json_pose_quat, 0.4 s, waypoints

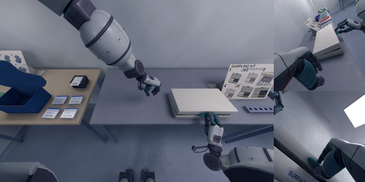R 397 -482 89, 93 -30 -20, 21 0 98, 2, tips 21 42 154, 24 74 155, 9 54 93. L 536 -102 165, 0 0 -100, -34 94 0, 21, tips 22 -37 153, 30 -79 155, 6 -78 154. Base. Head 0 50. Camera 134 0 672, 64 0 -77, 0 -100 0
{"right": {"position": [0.397, -0.482, 0.089], "rotation": [0.521, 0.612, 0.475, 0.358], "gripper": 0.002, "thumb": [0.021, 0.042, 0.154], "index": [0.024, 0.074, 0.155], "middle": [0.009, 0.054, 0.093]}, "left": {"position": [0.536, -0.102, 0.165], "rotation": [0.001, -0.174, 0.985, -0.002], "gripper": 0.021, "thumb": [0.022, -0.037, 0.153], "index": [0.030, -0.079, 0.155], "middle": [0.006, -0.078, 0.154]}, "base": [0.000, 0.000, 0.000], "head": [0.000, 0.873]}

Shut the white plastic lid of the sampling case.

{"right": {"position": [0.395, -0.481, 0.076], "rotation": [0.528, 0.607, 0.468, 0.366], "gripper": 0.000, "thumb": [0.021, 0.044, 0.153]}, "left": {"position": [0.535, -0.102, 0.165], "index": [0.030, -0.078, 0.155], "middle": [0.006, -0.078, 0.155]}, "head": [-0.002, 0.873]}
